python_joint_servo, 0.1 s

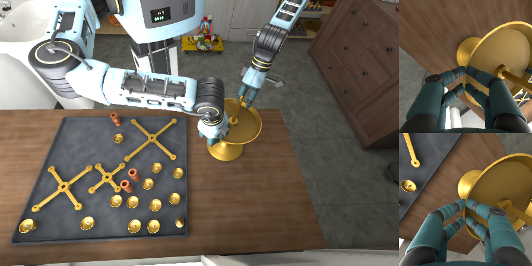R joints 86 31 -91 84 97 -76 -49, 514 -68 182, -4 25 -97, -19 95 25, 0, tips 18 -4 131, 19 7 131, -19 6 131, -19 -5 130. L joints 96 47 -105 113 -91 63 2, 458 103 184, 13 -26 -96, 43 -86 28, 0, tips 19 5 130, 19 -6 130, -19 -6 130, -19 6 130. Torso joints 730. Base. Camera 730 -297 686, -42 32 -85, 54 84 5
right.servo_j([1.492, 0.536, -1.588, 1.473, 1.697, -1.331, -0.857])
right.gripper.move(0.000)
right.move_thumb(0.018, -0.004, 0.131)
right.move_index(0.019, 0.007, 0.131)
right.move_middle(-0.019, 0.006, 0.131)
right.move_ring(-0.019, -0.005, 0.130)
left.servo_j([1.683, 0.821, -1.828, 1.971, -1.580, 1.091, 0.040])
left.gripper.move(0.000)
left.move_thumb(0.019, 0.005, 0.130)
left.move_index(0.019, -0.006, 0.130)
left.move_middle(-0.019, -0.006, 0.130)
left.move_ring(-0.019, 0.006, 0.130)
torso.move(0.730)
base.move(0.000, 0.000, 0.000)

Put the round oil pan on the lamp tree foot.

right.servo_j([1.387, 0.515, -1.631, 1.426, 1.622, -1.226, -0.888])
right.move_thumb(0.018, 0.023, 0.112)
right.move_index(0.020, -0.032, 0.097)
right.move_middle(-0.018, -0.032, 0.098)
right.move_ring(-0.018, 0.032, 0.098)
left.servo_j([1.569, 0.784, -1.897, 1.916, -1.705, 0.974, 0.055])
left.move_thumb(0.019, -0.019, 0.114)
left.move_index(0.019, 0.032, 0.097)
left.move_middle(-0.019, 0.032, 0.097)
left.move_ring(-0.019, -0.031, 0.099)
